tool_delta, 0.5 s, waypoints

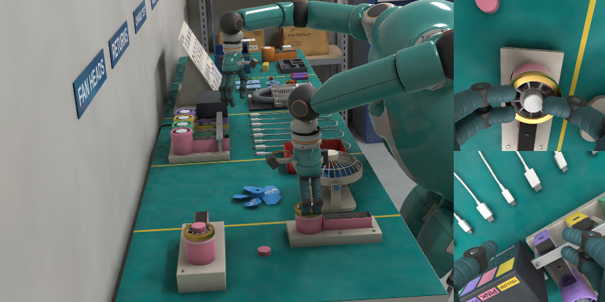R -6 546 1956, 1 100 0, -48 0 -88, 70, tips 0 -44 144, 12 43 145, -12 43 145. L 134 595 1236, 1 100 4, -3 -4 100, 24, tips 0 21 127, 12 -20 126, -12 -20 126. Base. Camera 661, -2 34 94, 100 6 0

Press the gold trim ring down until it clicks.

R499501500500500500499t500500500i500500500m500500500 L514495480498499501506t500503502i500497505m500497505 B500500500
